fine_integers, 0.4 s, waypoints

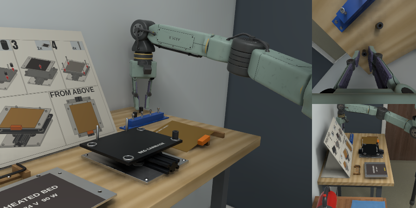R 858 245 33, 0 0 -100, 0 100 0, 23. Base. Camera -158 447 259, 95 -24 -21, -23 -97 5
85823,24460,3289,-6,31377,-43,2298,0,0,0

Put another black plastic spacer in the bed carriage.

85804,24500,2870,-1,31385,-22,999,-29,9,1
